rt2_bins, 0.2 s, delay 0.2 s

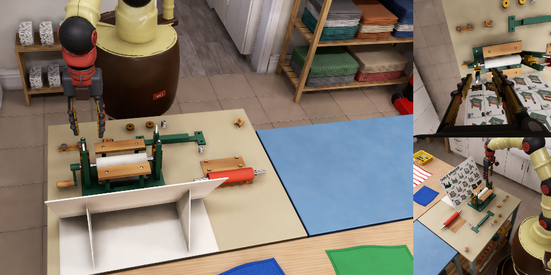R 492 -437 233, 2 0 -100, 49 87 1, 51. Base. Camera 1307 -782 1017, -53 51 -68, 62 78 11

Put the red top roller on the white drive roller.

0 148 160 128 128 128 98 145 128 128 128
